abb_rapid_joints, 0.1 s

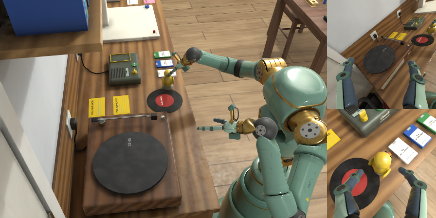R joints 2 53 21 110 31 -88 130, 370 -467 109, 46 -41 -79, -67 -74 0, 57, tips 0 -35 96, 0 32 97. L joints 64 54 -22 143 -110 76 -78, 356 98 342, 73 -57 -38, -69 -61 -39, 83, tips 0 50 96, 0 -49 97. Torso joints 398. Camera 581 717 1053, -10 -70 -71, -99 14 0
T_ROB_R: MoveAbsJ [2.3,52.8,20.8,109.7,30.9,-88.3,130.1], vmax, fine, tool0;
T_ROB_R: g_MoveTo 56.9;
T_ROB_R: Set_thumb [0.0,-35.4,96.4];
T_ROB_R: Set_index [0.0,32.5,97.0];
T_ROB_L: MoveAbsJ [63.7,54.4,-21.7,142.5,-109.6,76.3,-78.2], vmax, fine, tool0;
T_ROB_L: g_MoveTo 83.2;
T_ROB_L: Set_thumb [0.0,49.7,96.4];
T_ROB_L: Set_index [0.0,-49.4,96.7];
Set_torso [398.1];

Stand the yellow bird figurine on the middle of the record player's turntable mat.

T_ROB_R: MoveAbsJ [4.1,52.0,17.9,104.4,29.4,-83.7,128.7], vmax, fine, tool0;
T_ROB_R: g_MoveTo 52.8;
T_ROB_R: Set_thumb [0.0,-33.7,96.4];
T_ROB_R: Set_index [0.0,30.0,97.0];
